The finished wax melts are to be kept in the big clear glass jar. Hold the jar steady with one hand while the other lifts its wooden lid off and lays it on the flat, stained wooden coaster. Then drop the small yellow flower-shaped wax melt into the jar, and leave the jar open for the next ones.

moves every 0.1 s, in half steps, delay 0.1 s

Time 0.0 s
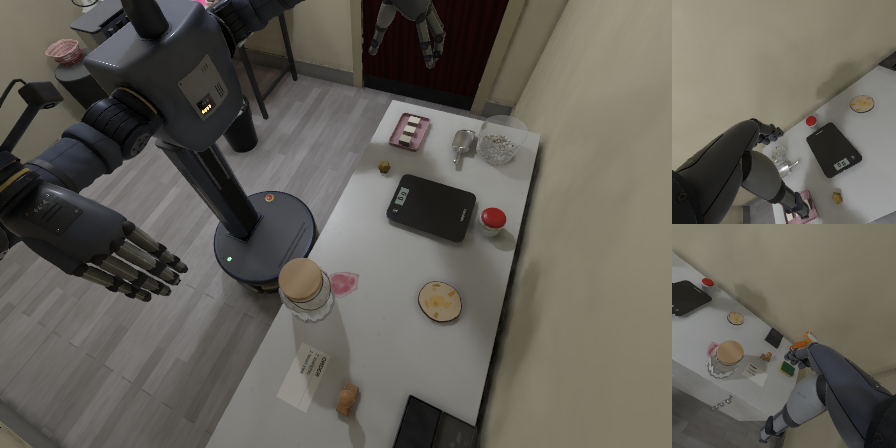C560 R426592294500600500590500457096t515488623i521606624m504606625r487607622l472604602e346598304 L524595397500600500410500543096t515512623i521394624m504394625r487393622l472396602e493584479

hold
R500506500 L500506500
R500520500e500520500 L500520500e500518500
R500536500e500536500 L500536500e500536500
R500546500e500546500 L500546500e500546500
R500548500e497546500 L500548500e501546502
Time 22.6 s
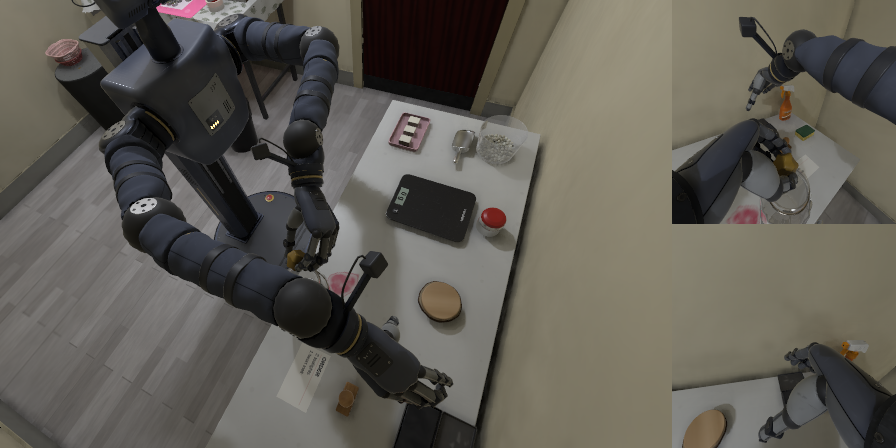C560 R520636268546586522557491418096t515488623i521605624m504606626r487607622l473601604e414609316 L468636308456571445432513572026t515476624i521436625m503434625r488442622l472440609e480613432

L496548490
L499538498
L501528502
L500518500
hold
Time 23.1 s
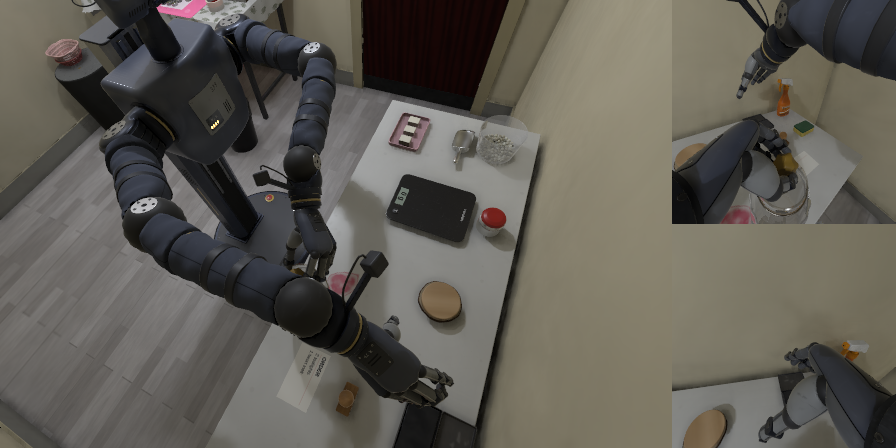C560 R520636268545586522557491418096t515488623i521605624m504606626r487607622l473601604e414609316 L467647304456570444432514572026t515476624i521436625m503434625r488442622l472440609e478619429

hold
Lm501507498
hold
Lt501490498i500507498m501504499
L501498502t500498500i500501500m500501500
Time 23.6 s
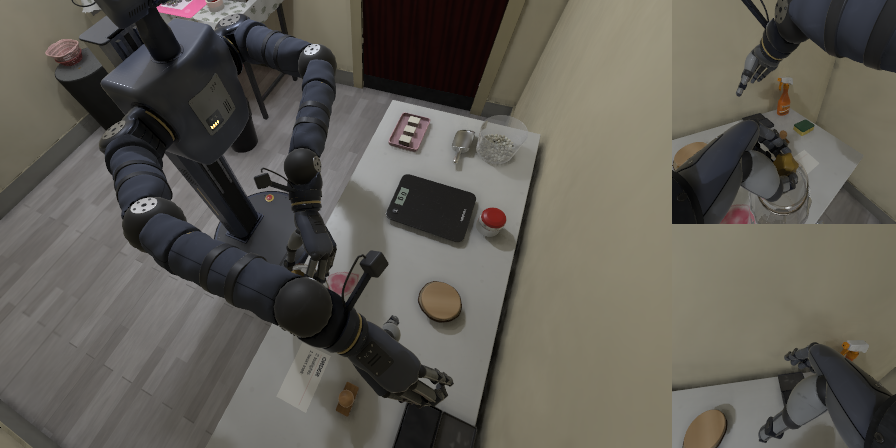C560 R520636268545586522557491418096t515488623i521605624m504606626r487607622l473601604e414609316 L467648304456570444432514572026t515476624i521436625m504434625r488442622l472440609e478619429

L501496502t500501500i500499500m499499500r500499500l500499500
L500494500t500502500i500497500m499497500r500497500l500497500
L498490501t500503500i500496500m500496500r500495500l500495500
L498484501t500505500i500492500m500493500r500491500l500491500
L498472501t500512500i500484500m500486500r500478500l499481501
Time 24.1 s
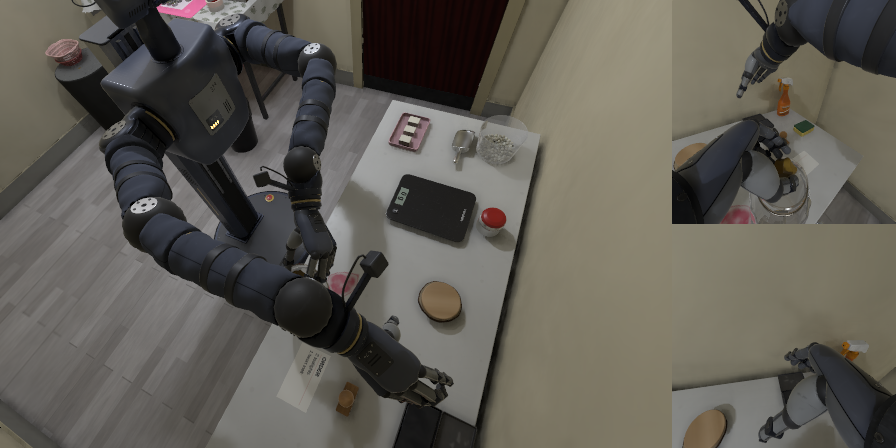C560 R520636268545586522557491418096t515488623i521605624m504606626r487607622l473601604e414609316 L467646304456570444432514572033t515480624i521432626m503430626r488438622l472436609e478619429

L500456500t500519500i500478500m500482500r500472500l498474499
L499440508t500524500i500475500m501476500r500475501l499474496
L499428523t500523498i500480499m501476499r500474500l501481494
L497428545t500513498r500483499l502487494
L494440572i500493498
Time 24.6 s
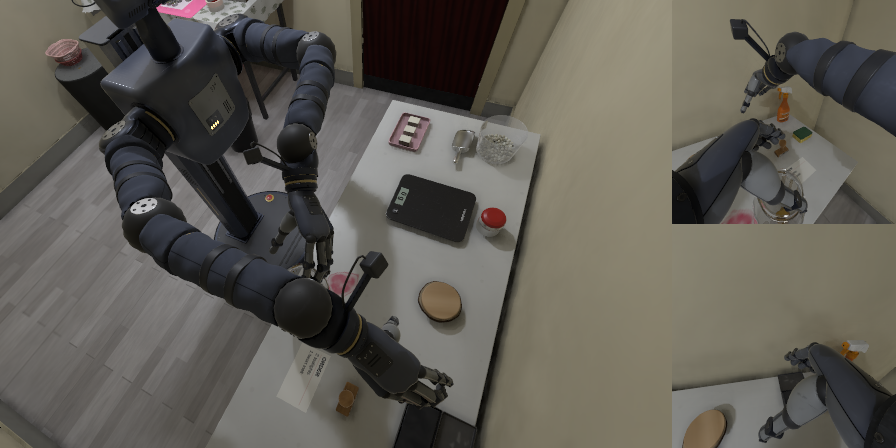C560 R520636268546586522557491418096t515488623i521605624m504606626r487607622l473601604e414609316 L466632307456570444432514572096t515509624i521399626m504398626r488398623l471401605e479613431

L493456586l500496498e542460578
L495470582e535466573
L496480568e527478561
L496488546e517488544
L498492528
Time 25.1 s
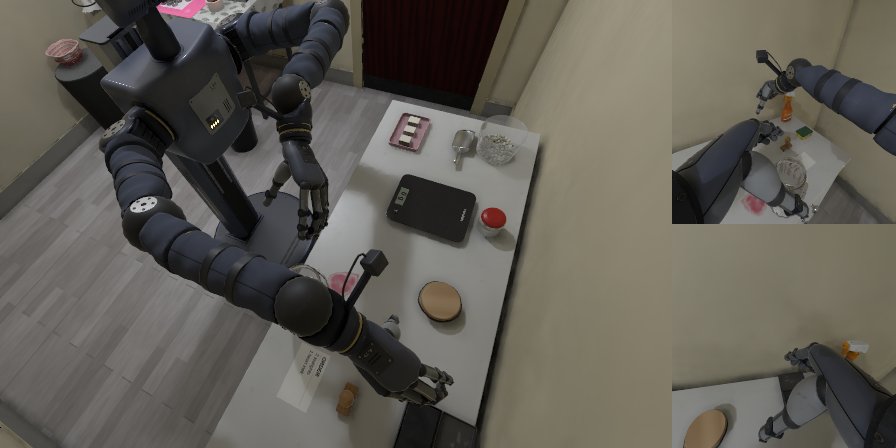C560 R520636268545586522557491418096t515488623i521605624m504606626r487607622l473601604e414609316 L465623327456570444431514571096t515512623i521394624m504394625r488393621l472396602e487604448

R500500500 L498498513
hold
hold
L500500500
hold
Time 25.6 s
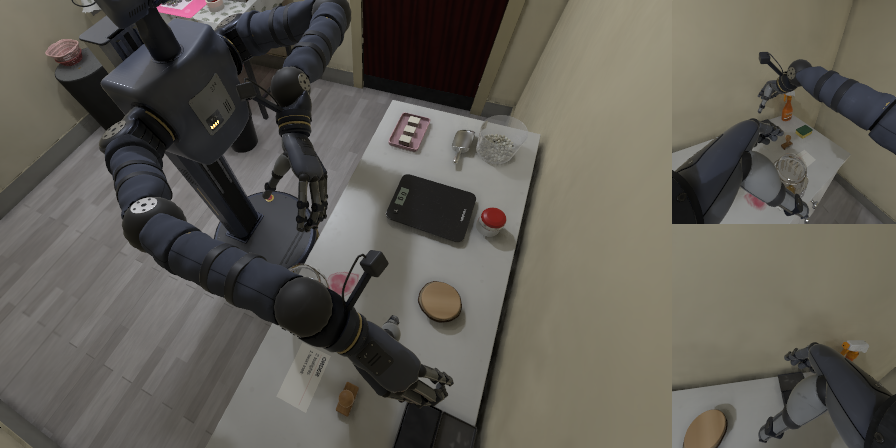C560 R520636268545586522557491418096t515488623i521605624m504606626r487607622l473601604e414609316 L465622329456570444432514572096t515512623i521394624m504394625r488393621l472396602e488603452

hold
hold
hold
hold
hold
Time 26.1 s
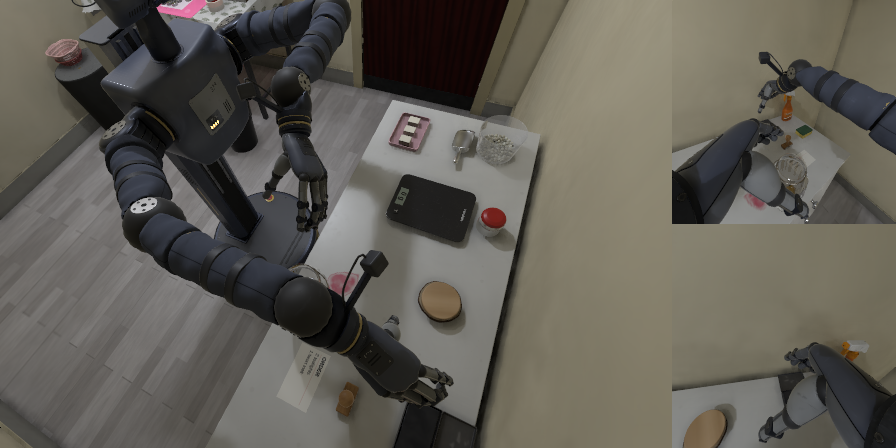C560 R520636268545586522557491418096t515488623i521605624m504606626r487607622l473601604e414609316 L465622329456570444432514572096t515512623i521394624m504394625r488393621l472396602e488603452

done
